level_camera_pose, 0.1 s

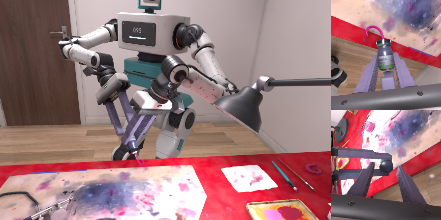R -110 328 643, 41 67 -62, -67 68 30, 52. L -92 354 617, -48 88 6, -63 -29 -72, 33. Camera 454, 2 38 93, 100 -5 0
R472582411541567438433568530052 L477588404452588506437471428033

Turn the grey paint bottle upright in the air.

R475586407541567438433568530052 L477588404452588506437471428024
